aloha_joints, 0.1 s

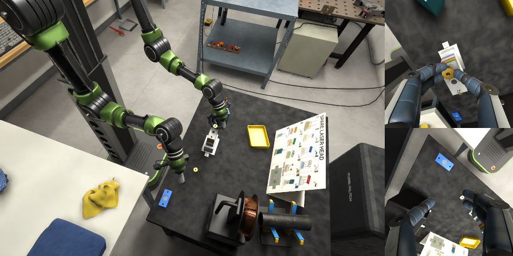R joints 7 3 104 -25 -76 -140, 524 -324 253, -1 0 -100, -67 74 1, 53, tips 0 -36 145, 12 34 146, -12 35 147. L joints -19 18 70 8 -50 167, 603 27 164, -2 1 -100, 87 -49 -2, 13, tips 0 16 143, 12 -12 144, -12 -15 145. Torso joints 844. Base. Camera 660 -607 1054, -16 54 -83, 94 33 4
[-0.336, 0.308, 1.229, 0.139, -0.874, 2.916, 0.10, 0.000, 0.016, 0.143, 0.012, -0.012, 0.144, -0.012, -0.015, 0.145, 0.130, 0.058, 1.811, -0.440, -1.331, -2.450, 0.42, 0.000, -0.036, 0.145, 0.012, 0.034, 0.146, -0.012, 0.035, 0.147, 0.844, 0.000, 0.000, 0.000]

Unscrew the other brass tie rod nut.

[-0.338, 0.305, 1.238, 0.139, -0.878, 2.918, 0.05, 0.000, 0.017, 0.143, 0.012, -0.012, 0.145, -0.012, -0.015, 0.146, 0.130, 0.057, 1.813, -0.440, -1.331, -2.450, 0.42, 0.000, -0.036, 0.146, 0.012, 0.035, 0.146, -0.012, 0.035, 0.147, 0.844, 0.000, 0.000, 0.000]
